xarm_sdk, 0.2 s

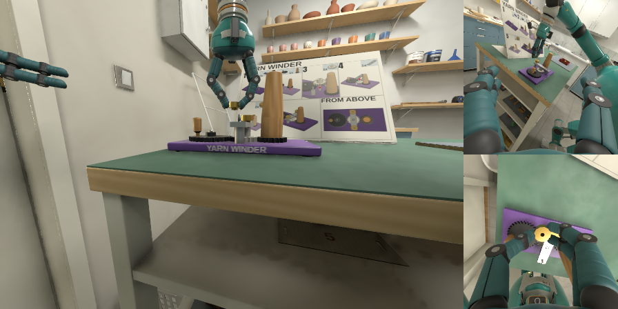R 535 15 97, 0 -1 -100, 12 -99 1, 18, tips 0 -17 145, 12 18 147, -12 17 147. L 407 315 156, 33 -94 -7, -88 -33 33, 126, tips 0 75 145, 12 -74 147, -12 -74 147. Base. Camera 182 4 43, 98 4 -18, 4 -100 0
right.set_servo_cartesian([534.7, 15.0, 97.2, 179.4, -0.1, 7.0])
right.set_gripper_position(119)
right.move_thumb(0.0, -16.9, 145.3)
right.move_index(11.5, 18.2, 146.9)
right.move_middle(-11.5, 17.4, 146.6)
left.set_servo_cartesian([407.1, 315.0, 156.0, 101.7, -70.2, 8.2])
left.set_gripper_position(850)
left.move_thumb(0.0, 75.1, 145.4)
left.move_index(11.5, -74.1, 146.5)
left.move_middle(-11.5, -74.1, 146.5)
base.move(0.0, 0.0, 0.0)

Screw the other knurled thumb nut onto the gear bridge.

right.set_servo_cartesian([487.9, 9.0, 117.2, 179.4, -0.1, 0.5])
right.set_gripper_position(19)
right.move_thumb(0.0, -6.0, 141.2)
right.move_index(11.5, 9.3, 144.0)
right.move_middle(-11.5, 9.5, 143.8)
left.set_servo_cartesian([407.0, 314.9, 156.2, 101.8, -70.2, 8.1])
base.move(-0.2, 0.0, 0.0)
